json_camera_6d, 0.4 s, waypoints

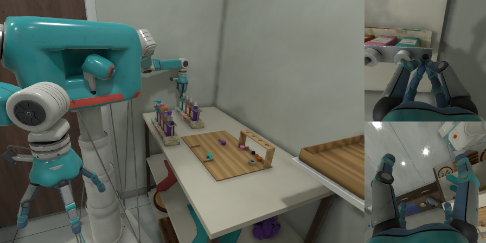R -241 170 409, -4 92 40, 75 -23 61, 126, tips 0 -73 123, 72 0 123, 0 72 123, -72 0 123. L -3 -216 1475, -4 92 40, -94 -17 30, 0, tips 0 6 124, 8 0 123, 0 -7 124, -7 0 125. Base. Camera 542, 4 -92 -40
{"right": {"position": [-0.241, 0.170, 0.409], "rotation": [-0.655, -0.325, 0.682, 0.754, -0.231, 0.615], "gripper": 0.126, "thumb": [0.000, -0.073, 0.123], "index": [0.072, 0.000, 0.123], "middle": [0.000, 0.072, 0.123], "ring": [-0.072, 0.000, 0.123]}, "left": {"position": [-0.003, -0.216, 1.475], "rotation": [-0.343, 0.358, -0.868, -0.938, -0.173, 0.299], "gripper": 0.000, "thumb": [0.000, 0.006, 0.124], "index": [0.008, 0.000, 0.123], "middle": [0.000, -0.007, 0.124], "ring": [-0.007, 0.000, 0.125]}, "base": [0.000, 0.000, 0.000]}

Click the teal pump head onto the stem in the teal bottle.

{"right": {"position": [-0.241, 0.170, 0.409], "rotation": [-0.656, -0.325, 0.682, 0.754, -0.231, 0.615], "gripper": 0.126, "thumb": [0.000, -0.073, 0.123], "index": [0.072, 0.000, 0.123], "middle": [0.000, 0.072, 0.123], "ring": [-0.072, 0.000, 0.123]}, "left": {"position": [-0.003, -0.227, 1.470], "rotation": [-0.343, 0.358, -0.868, -0.938, -0.173, 0.299], "gripper": 0.003, "thumb": [0.000, 0.013, 0.122], "index": [0.012, 0.000, 0.122], "middle": [0.000, -0.012, 0.123], "ring": [-0.011, 0.000, 0.123]}, "base": [0.000, 0.000, 0.000]}
